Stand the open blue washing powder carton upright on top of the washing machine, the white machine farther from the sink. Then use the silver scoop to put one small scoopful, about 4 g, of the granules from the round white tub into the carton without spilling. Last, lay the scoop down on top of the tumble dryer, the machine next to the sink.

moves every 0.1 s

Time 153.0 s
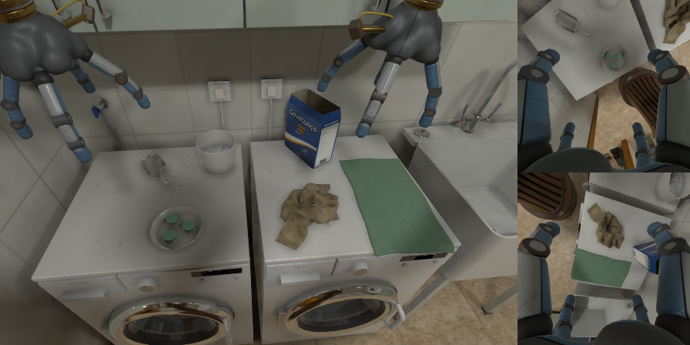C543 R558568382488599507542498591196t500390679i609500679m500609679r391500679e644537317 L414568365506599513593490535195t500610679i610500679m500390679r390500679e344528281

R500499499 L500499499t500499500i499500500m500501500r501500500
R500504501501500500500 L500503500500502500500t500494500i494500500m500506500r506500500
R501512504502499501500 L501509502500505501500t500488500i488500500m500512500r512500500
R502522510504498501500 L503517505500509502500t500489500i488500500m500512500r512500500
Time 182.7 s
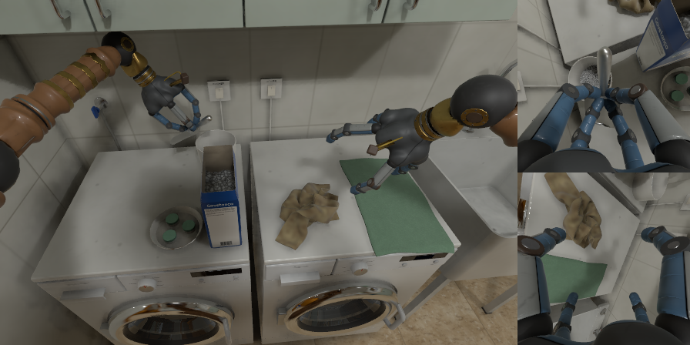C543 R566608386470581551533458585176t500402679i598500679m500598679r402500679e665578285 L441622438549587507548480415005t500517677i520500677m502492678r491502678e382574332

L521481506496492484500
L521484508496492484500
L520486511496492485500
L519489512495491485500
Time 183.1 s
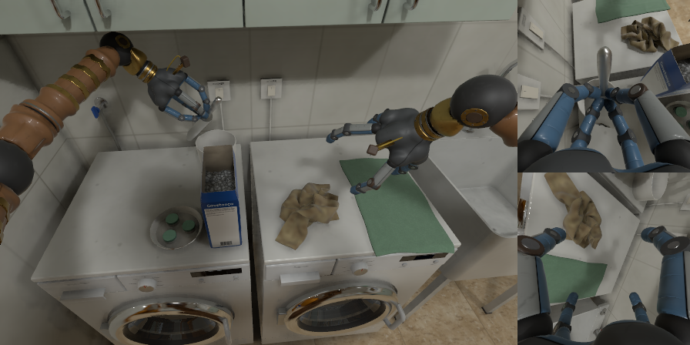C543 R566608386470581551533458585176t500402679i598500679m500598679r402500679e665578285 L452613443568572510552462423005t500517677i520500677m502492678r491502678e386577333

L519493514495491485500
L518495515495491486500
L518497515495491487500
L514498513495493490500
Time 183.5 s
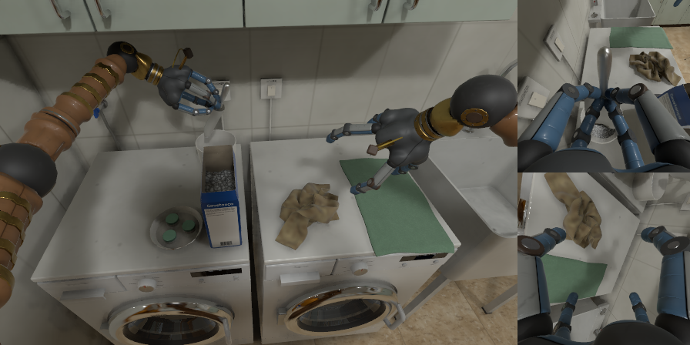C543 R566608386471581551533458585176t500402679i598500679m500598679r402500679e665578285 L461610450581557514551444435005t500517677i520500677m502492678r491502678e393582336

L509499509497495493500
L505498504499497495500
hold
hold
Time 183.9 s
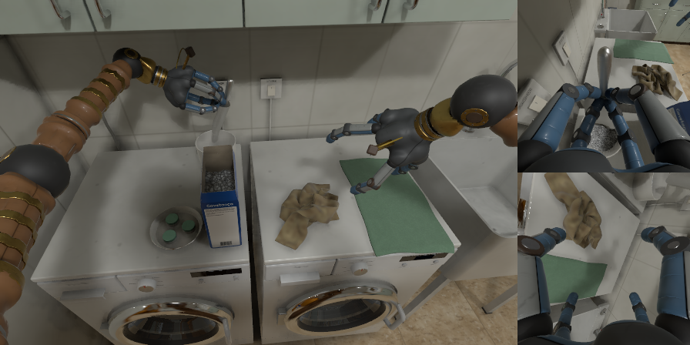C543 R566608386470581551533458585176t500402679i598500679m500598679r402500679e664578285 L464610453584552516550438439005t500517677i520500677m502492678r491502678e396583338

hold
hold
hold
L498508498500499498500
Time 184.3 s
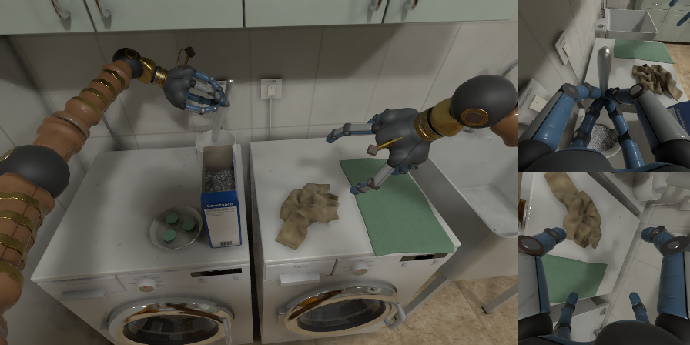C543 R566608386470581551533458585176t500402679i598500679m500598679r402500679e665578285 L464610454584551517550438439005t500517677i520500677m502492678r491502678e396583337

L497520498500499495500
L495532498501499492500
L495539497501499491500
L495537497501499492500
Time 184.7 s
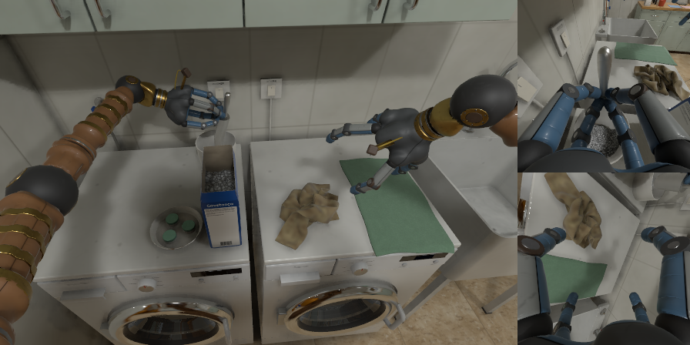C543 R566608386470581551533458585176t500402679i598500679m500598679r402500679e665578285 L463625453589542518544434439005t500517677i520500677m502492678r491502678e396594335

L497529497501499494500
L498522497
L499518498500500499500
L498513498500500501500
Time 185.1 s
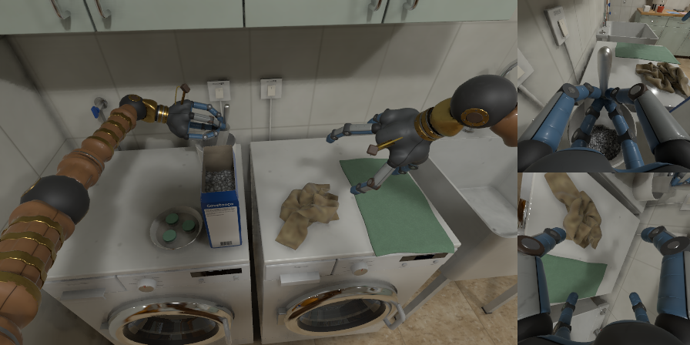C543 R566608386470581551533458585176t500402679i598500679m500598679r402500679e665578285 L462635453591538519541432439005t500517677i520500677m502492678r491502678e400600335

L497510497499500504500
L494503496499500510500
L494495494500501514500
L500484490505503515500
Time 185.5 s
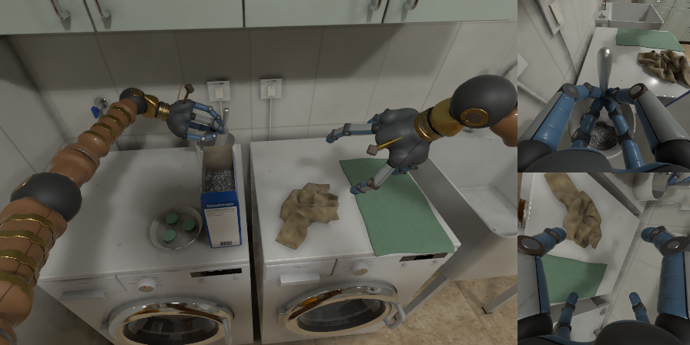C543 R566608386470581551533458585176t500402679i598500679m500598679r402500679e664578285 L461636452584551518550439438005t500517677i520500677m502492678r491502678e397597335

L508475486510505515500
L512472484512505514500
L512473484512506513500
L512477484512505513500
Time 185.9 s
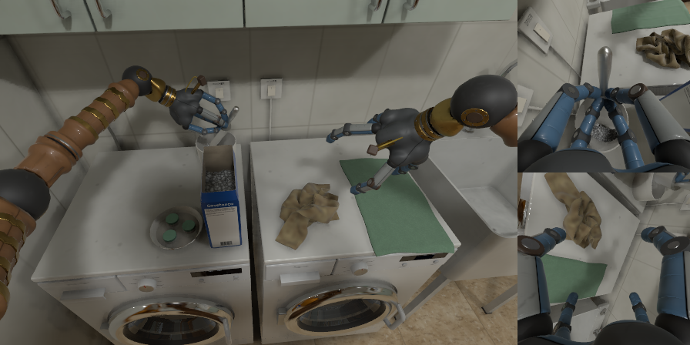C543 R566608386470581551533458585176t500402679i598500679m500598679r402500679e665578285 L466625446573565522555463425005t500517677i520500677m502492678r491502678e386592331

L514481486512504514500
L515487487511502514500
L516491488511499514500
L515495489511498514500
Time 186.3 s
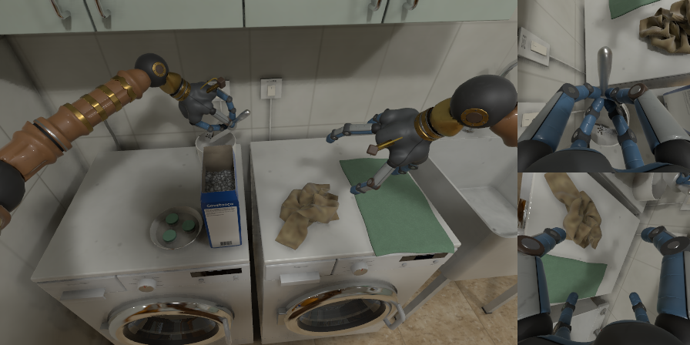C543 R566608386470581551533458585176t500402679i598500679m500598679r402500679e665578285 L473621442557575534560490421005t500517677i520500677m502492678r491502678e379584329

L514497490510499513500
L510498493507499510500
L505498495505499506500
L501499497
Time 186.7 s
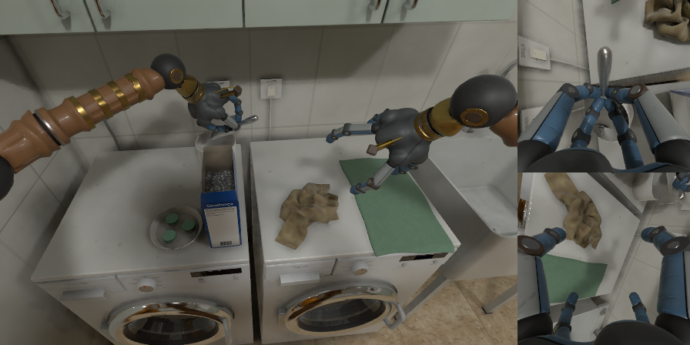C543 R566609386470581551533458585176t500402679i598500679m500598679r402500679e664578285 L476621440546578542562506422005t500517677i520500677m502492678r491502678e378577329

L499498498
L499498498500500500500
hold
Li483500491
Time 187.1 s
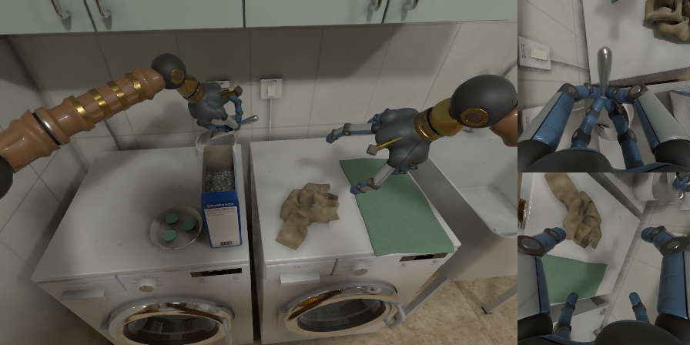C543 R566608386470581551533458585176t500402679i598500679m500598679r402500679e665578285 L476621440546578542562506422005t500517677i520500677m502492678r491502678e378576329

hold
L499499499
hold
hold
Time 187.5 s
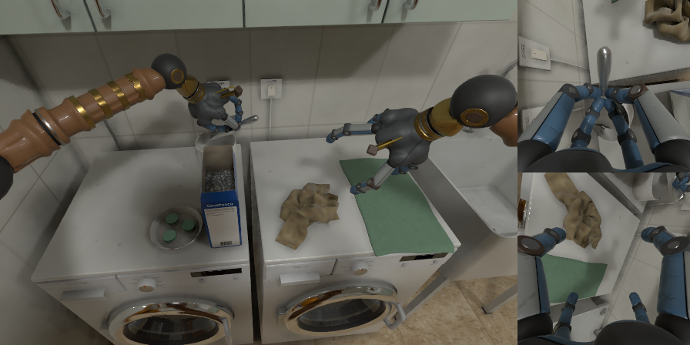C543 R566608386470581551533458585176t500402679i598500679m500598679r402500679e664578285 L476621440546578542562506422005t500517677i520499678m502492678r491502678e378576329

hold
hold
hold
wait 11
L497497501498500497500
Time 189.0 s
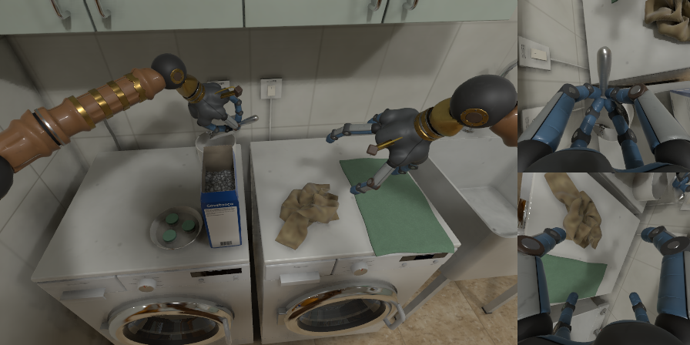C543 R566608386470581551533458585176t500402679i598500679m500598679r402500679e664578285 L476621440546578542562506422005t500517677i520499678m502492678r491502678e378576329

L494494503496500494500
L490493506495499490500
L487494507493499487500
L485496508491499484500
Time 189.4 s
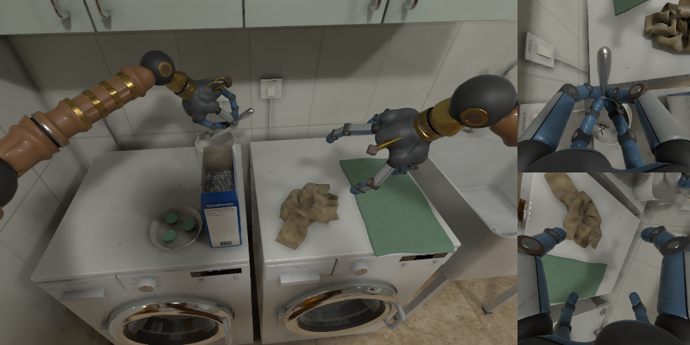C543 R566608386470581551533458585176t500402679i598500679m500598679r402500679e664578286 L473619442556574536562491422005t500517677i520499678m502492678r491502678e378581329

L485497509490499483500
L486501510490499483500
L487504510491499483500
L489508510491499484500
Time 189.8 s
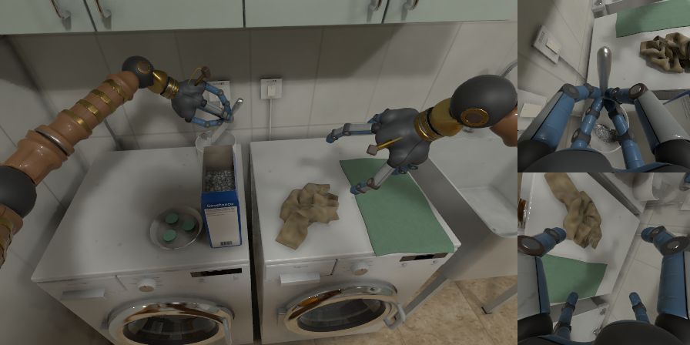C543 R566608386471581551533458585176t500402679i598500679m500598679r402500679e665578285 L468619447574562527557463427005t500517677i520499678m502492678r491502678e382590329

L489511511491499484500
L490514511491498483500
L490517511491498484500
L491520509492499487500
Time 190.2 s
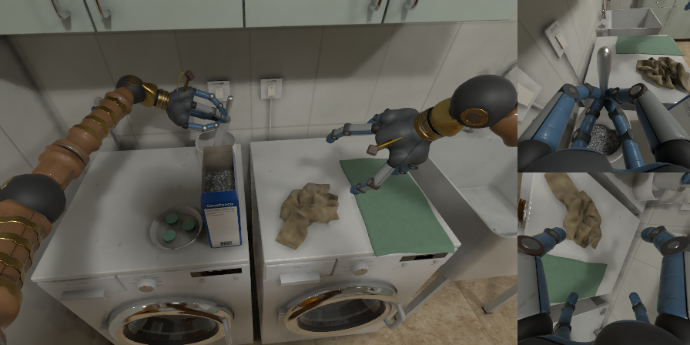C543 R566608386471581551533458585176t500402679i598500679m500598679r402500679e665578285 L464624452587545521546440435005t500517677i520499678m502492678r491502678e392597333

L494522505494499490500
L497521501497499494500
L498517499
L498513497500500502500
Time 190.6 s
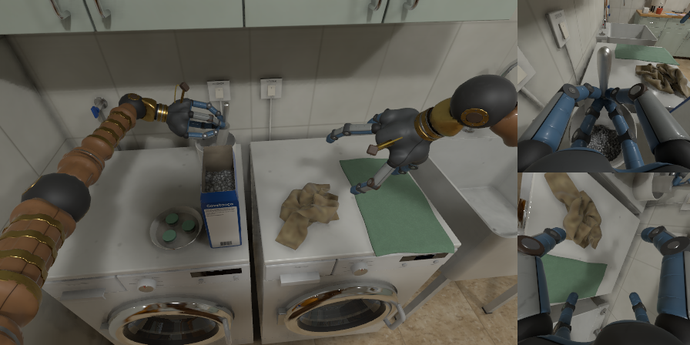C543 R566608386470581551533458585176t500402679i598500679m500598679r402500679e665578285 L462634454591537519540432438005t500517677i520499678m502492678r491502678e401599336

L496510497499500505500
L494503496499500510500
L495495494500500514500i483500490
L500484490505502515500
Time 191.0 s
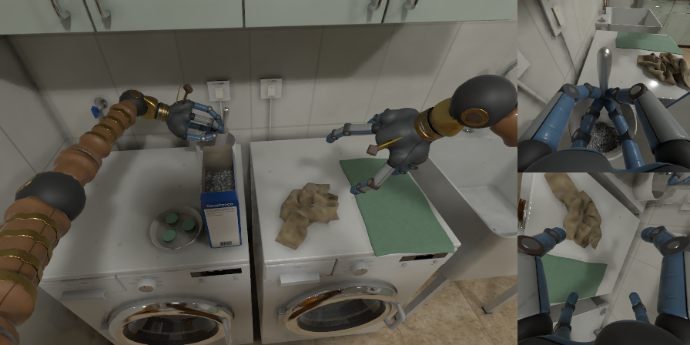C543 R566609386470581551533458585176t500402679i598500679m500598679r402500679e664578285 L461636453585549518549437439005t500517677i520500678m502492678r491502678e397597335

L508477486510505515500
L512474484512506514500
L512473484512506513500
L512477485512505513500
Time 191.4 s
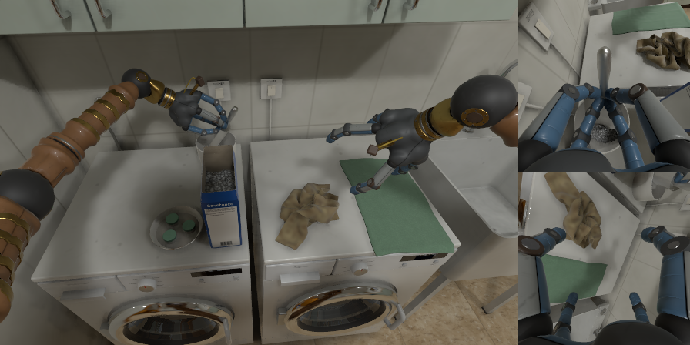C543 R566608386470581551533458585176t500402679i598500679m500598679r402500679e665578285 L465627447574563521555460427005t500517677i520499678m502492678r491502678e386592331

L514481486512504514500
L515487486511502514500
L516491487511500514500
L515495489511498514500
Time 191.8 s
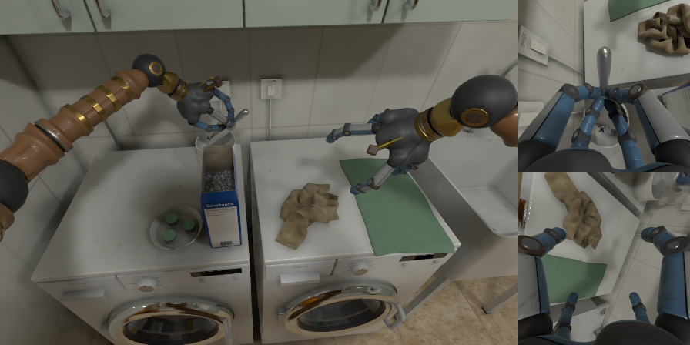C543 R566608386470581551533458585176t500402679i598500679m500598679r402500679e665578285 L471621442559574531559486420005t500517677i520499678m502492678r491502678e380584329

L514497491510498513500
L510498493507499510500
L506498495505499506500
hold
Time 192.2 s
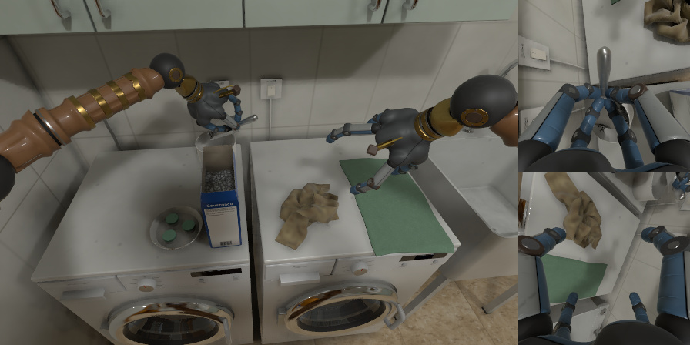C543 R566608386470581551533458585176t500402679i598500679m500598679r402500679e664578285 L476621440546578541562505421005t500517677i520499678m502492678r491502678e378577329

L499498498
L498499498500501500500
L499499498
L500498499500500500500
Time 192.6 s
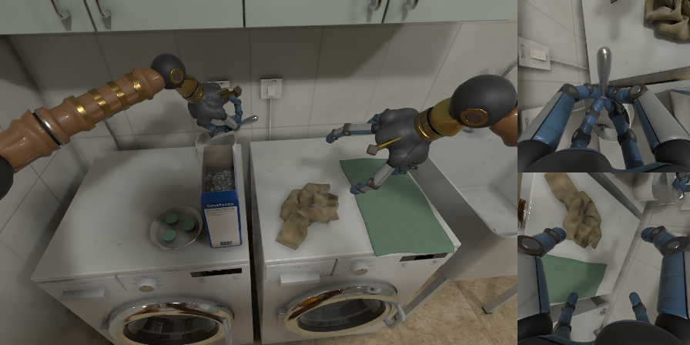C543 R566608386470581551533458585176t500402679i598500679m500598679r402500679e665578285 L476621440546578542561506421005t500517677i520499678m502492678r491502678e378576329

hold
hold
hold
L502496494502501501500
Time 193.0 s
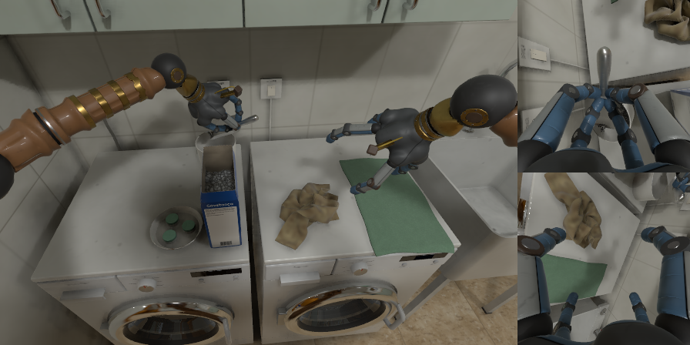C543 R566608386470581551533458585176t500402679i598500679m500598679r402500679e664578285 L476621440546578542561506421005t500517677i520499678m502492678r491502678e379576329

L507491488504502503500
L512485479506504505500
L515480472507506506500
L514475466507508505500
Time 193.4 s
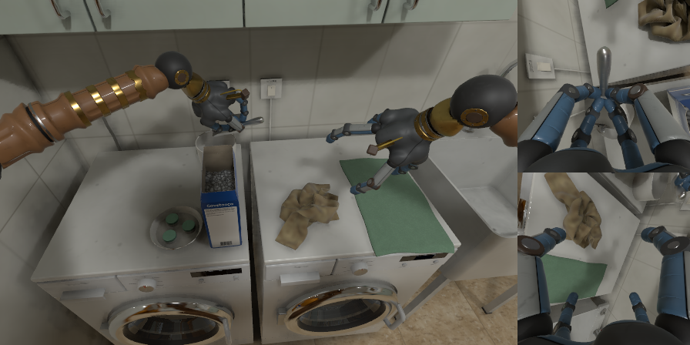C543 R566608386470581551533458585176t500402679i598500679m500598679r402500679e665578285 L481615432543578546556517419005t500517677i520499678m502492678r491502678e376571328

L512473461504510503500
L506472460501510500500e487494491
L502473459498510499500e487497491
L499473459495510498500
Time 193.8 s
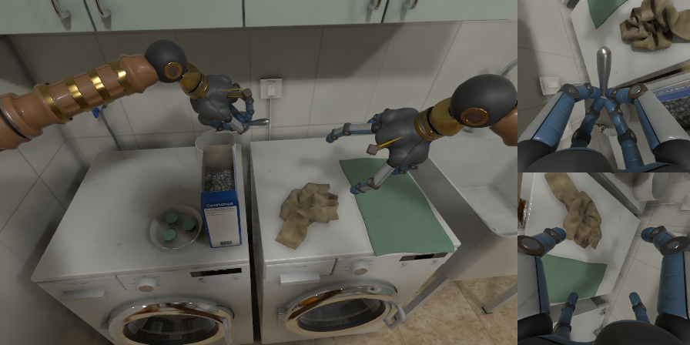C543 R566608386470581551533458585176t500402679i598500679m500598679r402500679e664578286 L485604415548577542543520412005t500517677i520499678m502492678r491502678e369566324

L499472459494511497500
L499472459494511497500
L499473459495510497500
L499475458495510497500
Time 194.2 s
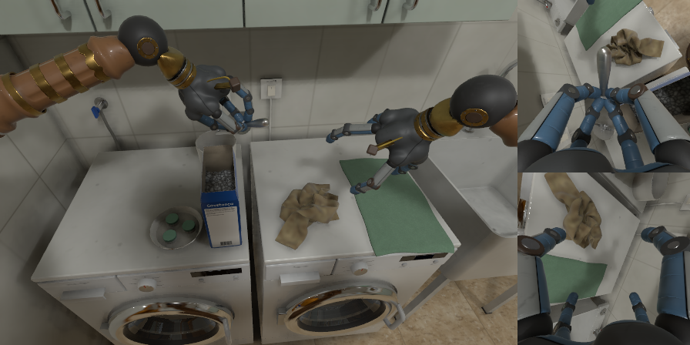C543 R566608386470581551533458585176t500402679i598500679m500598679r402500679e664578286 L486592397556578529530513406005t500517677i520499678m502492678r491502678e364564319

L499479457495509498500
L500487458496506499500
L501495459497504499500
L501500461
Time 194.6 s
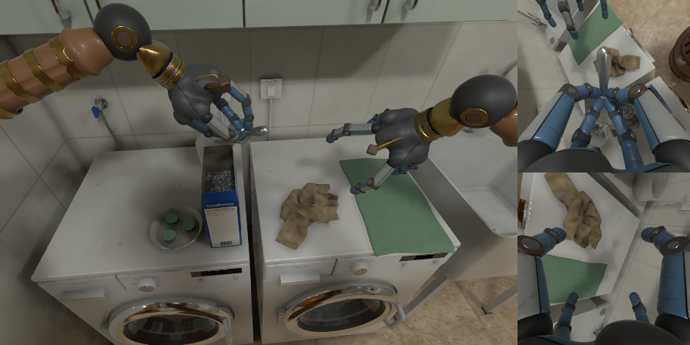C543 R566608386470581551533458585176t500402679i598500679m500598679r402500679e664578286 L487587379560578520522508403005t500517677i520499678m502492678r491502678e359563314

L501503464499501499500t500491495i482501489
L500503472
L500502481
L500501490
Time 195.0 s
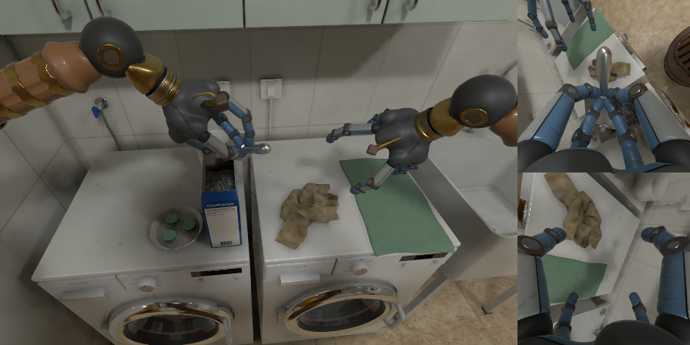C543 R566608386470581551533458585176t500402679i598500679m500598679r402500679e665578286 L488588367560577519522507403005t500517677i520499678m502492678r491502678e356564311

hold
hold
hold
hold
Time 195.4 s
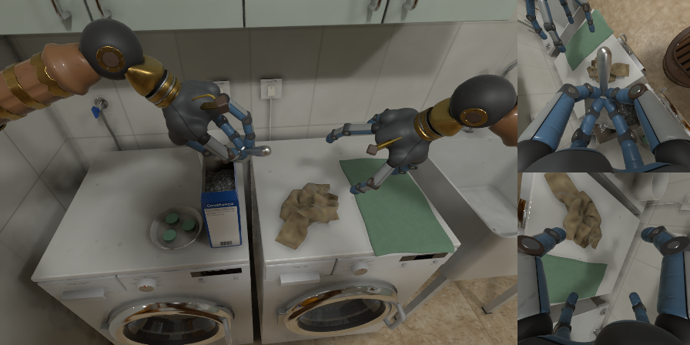C543 R566609386470581551533458585176t500402679i598500679m500598679r402500679e664578286 L488589366560578518521507402005t500517677i520499678m502492678r491502678e355564310

hold
hold
hold
hold
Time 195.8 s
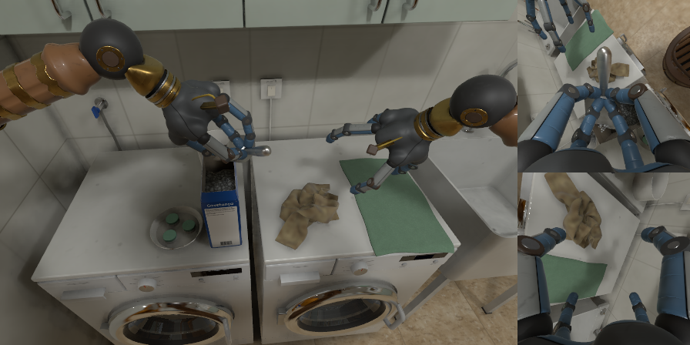C543 R566608386470581551533458585176t500402679i598500679m500598679r402500679e665578286 L488588367560578518521507402005t500517677i520499678m502492678r491502678e356564310

hold
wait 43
L496498498500501497500
L492497497500503494500
L488497496499505491500
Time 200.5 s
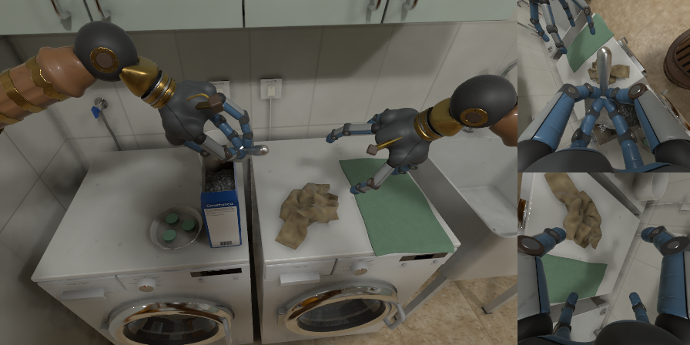C543 R566609386470581551533458585176t500402679i598500679m500598679r402500679e664578286 L487588366564575517519506402005t500517677i520499678m502492678r491502678e354568309

L484497496499507487500
L482498497499508485500
L481499497499508484500
L481500497499508484500
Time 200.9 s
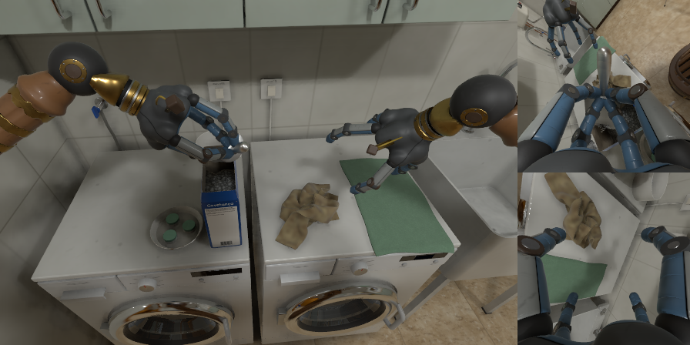C543 R566608386470581551533458585176t500402679i598500679m500598679r402500679e665578286 L480587365580560508509501400005t500517677i519499678m502492678r491502678e350589300

L481500498499508484500
L481502499499509484500
L481504499499509485500
L481504500498509485500
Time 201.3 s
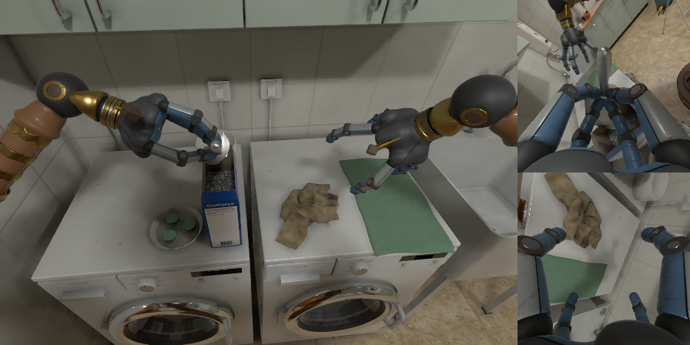C543 R566608386470581551533458585176t500402679i598500679m500598679r402500679e665578286 L472587364592539497496500400005t500517677i519499678m502492678r491502678e353610293

L480504501497508484500
L481504503497508484500
L481504504496508485500
L482504505495508485500
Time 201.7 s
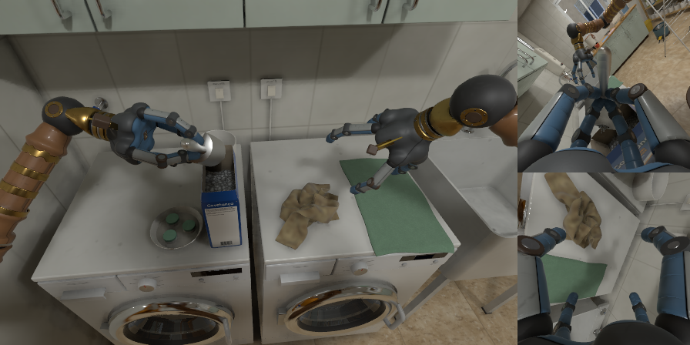C543 R566608386470581551533458585176t500402679i598500679m500598679r402500679e665578286 L464588365598515484484498401005t500517677i519499677m502492678r491502678e361625290

L483504506495508485500
L484504507494507485500
L484505508494507485500e517513507
L485506508494508485500e518511509
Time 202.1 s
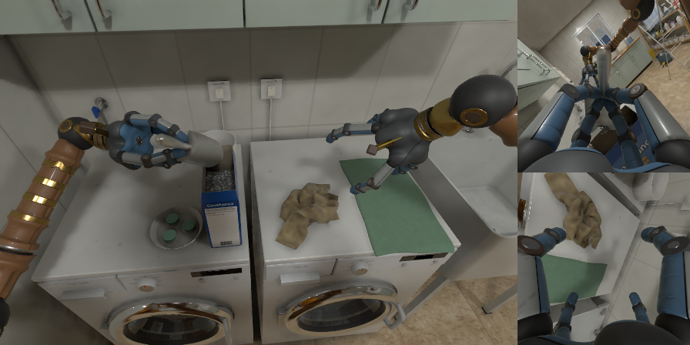C543 R566608386471581551533458585176t500402679i598500679m500598679r402500679e665578286 L456589368596490474473495404005t500517677i519499677m502492678r491502678e368634291

L485507508494508485500e519510510
L487508507495507486500
L489508507495506487500
L492506505496505490500
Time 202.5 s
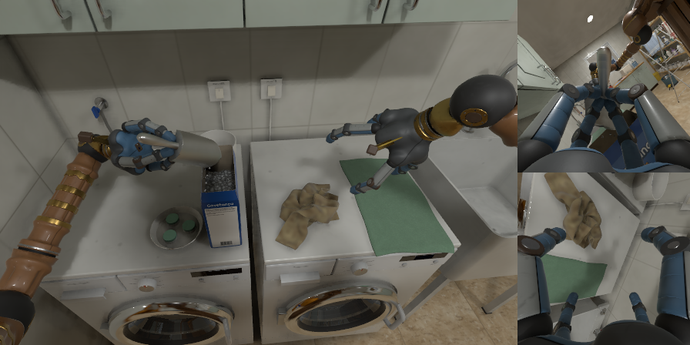C543 R566608386471581551533458585176t500402679i598500679m500598679r402500679e665578286 L450592371588468466463495407005t500517677i519499677m502492678r491502678e376639294

L495503502497504494500
L498501500499502497500
L500499499500501499500
hold
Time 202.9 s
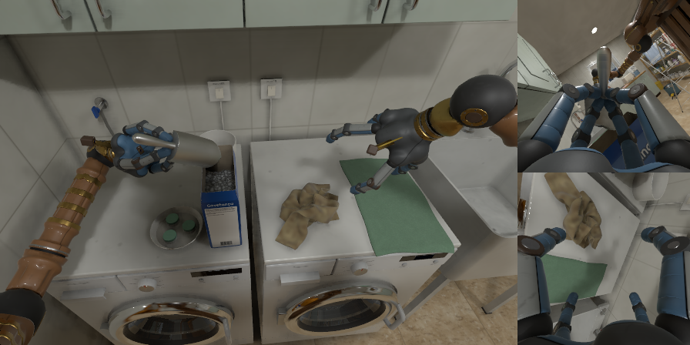C543 R566608386470581551533458585176t500402679i598500679m500598679r402500679e665578286 L448593372585462464459496409005t500517677i519499677m502492678r491502678e379640295

hold
hold
hold
hold
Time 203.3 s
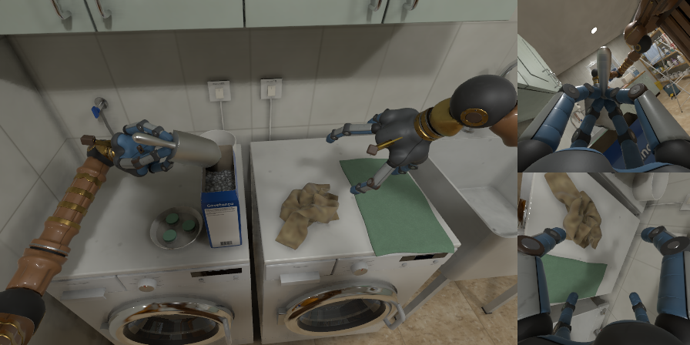C543 R566608386470581551533458585176t500402679i598500679m500598679r402500679e665578286 L448593372585462464459495409005t500517677i519499677m502492678r491502678e379640296

L500499500500500499500
L505495504499501497500
L513490510498501496500
L523485520
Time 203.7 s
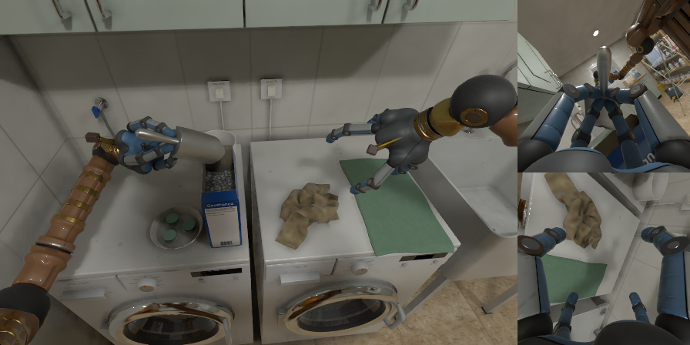C543 R566608386471581551533458585176t500402679i598500679m500598679r402500679e665578286 L451591375583459464458495409005t500517677i519499677m502492678r491502678e381639299

L530483527501499501500e511477532
L532487528504498508500e505467535
R499499498 L531491528506497514500
L529493527508496517500
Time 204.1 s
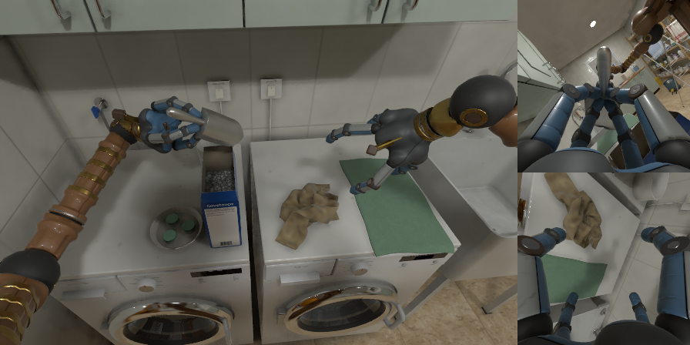C543 R566609386470581551533458585176t500402679i598500679m500598679r402500679e664578286 L464586388588469463460495409005t500517677i519499677m502492678r491502678e384626313

L529494526508496518500
L528498526508496518500
L528502526508496518500
L527508525508496517500
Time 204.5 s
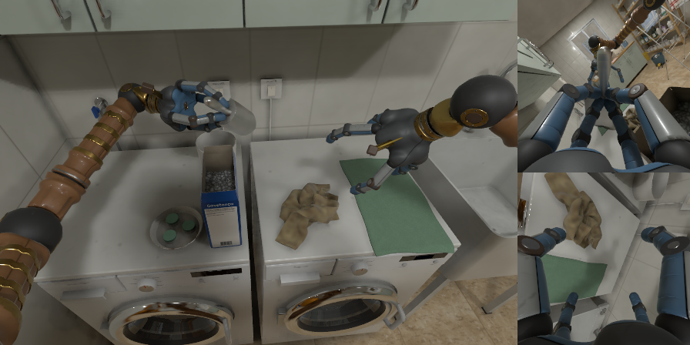C543 R566609386471581551533458585176t500402679i598500679m500598679r402500679e665578285 L477587400594498465465496406005t500517677i519499677m502492678r491502678e387609325

L526512524509496517500t500492496i481502489
L524518523509496518500e513465519
L523522522508495518500
L523528521508495518500
